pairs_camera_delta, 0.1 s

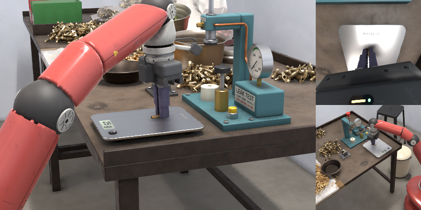R 10 15 1167, 5 95 32, 51 25 -82, 6. Camera 1145, -1 -96 -29

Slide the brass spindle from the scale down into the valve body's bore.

position x=-1 y=-26 z=+9 rotation rx=+1.1 ry=+1.0 rz=-2.4 grip=-6
